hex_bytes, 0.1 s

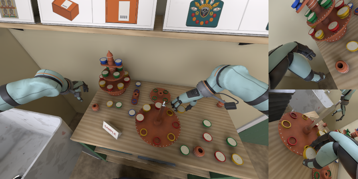R 202 398 244, 1 100 -1, -100 1 6, 32, tips 12 16 104, 18 60 106, 3 61 105. L -263 406 336, 0 100 0, -5 0 -100, 49, tips 13 -9 104, 18 -70 106, 3 -70 105. Base. Camera 1290, -1 74 67, 100 1 0

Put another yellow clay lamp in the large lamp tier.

7F787C81E800800800CAC800800800800800800800800800800800800800800800666800800800800800800800800800800800800
